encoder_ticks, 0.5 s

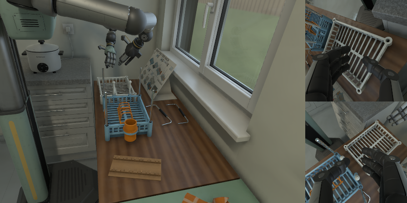R joints 77 12 -88 77 -71 24 104, 455 97 298, -43 47 -77, 65 75 10, 25, tips 0 -23 145, 23 21 146, 0 20 146, -23 21 146. L joints 70 62 -107 65 -65 44 16, 420 416 165, -21 -61 -76, -31 78 -54, 26, tips 0 23 145, 23 -21 147, 0 -21 147, -23 -21 147. Torso joints 922. Base. Camera 204 -1043 689, 33 81 -49, 94 -34 8
2925,2189,1043,2923,1240,2324,3236,25,0,-23,145,23,21,146,0,20,146,-23,21,146,2842,2750,833,2788,1305,2550,2227,26,0,23,145,23,-21,147,0,-21,147,-23,-21,147,922,0,0,2048

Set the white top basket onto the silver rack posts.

2967,2038,887,2864,1280,2196,3095,26,0,-24,145,23,21,146,0,21,146,-23,21,147,2800,2780,834,2809,1481,2399,2099,26,0,23,145,23,-21,146,0,-21,147,-23,-21,147,922,0,0,2048
